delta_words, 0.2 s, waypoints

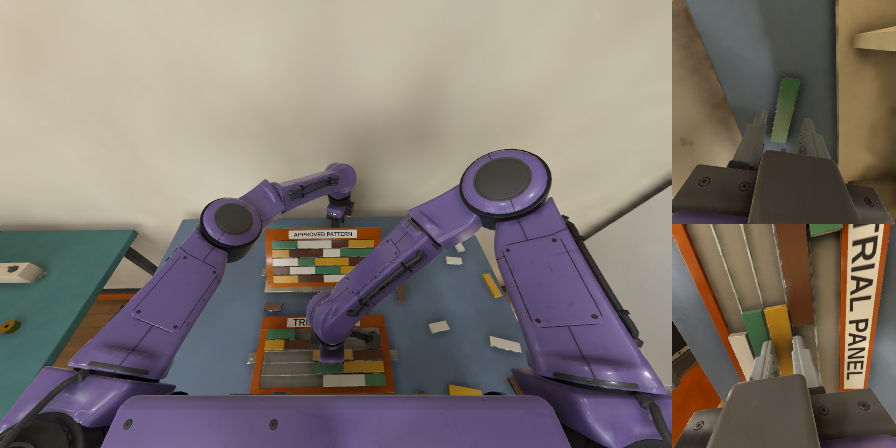R -8 637 93, 0 99 -15, -2 15 99, 22. L 10 616 484, 0 100 0, -35 0 -94, 40. Base. Head 0 52. Camera 666, 0 78 62, 100 0 0

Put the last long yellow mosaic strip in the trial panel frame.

R right 2 down 1 away 1 tipaway 0 close 9 L right 0 B500500500
